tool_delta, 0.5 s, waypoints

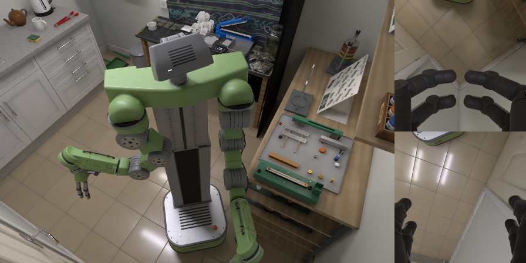R -594 1198 616, 0 100 0, -14 0 -99, 126, tips 18 -74 147, 18 74 147, -18 74 147, -18 -74 147. L 152 1247 235, 0 100 1, 94 0 33, 9, tips 18 12 131, 18 -13 131, -18 -13 131, -18 13 131. Base. Camera 1341, -3 79 62, 100 4 0

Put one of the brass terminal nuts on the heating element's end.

R500501500500500500500r500500500 L522592484500500485505t500504500i500497500m500496500r500503500
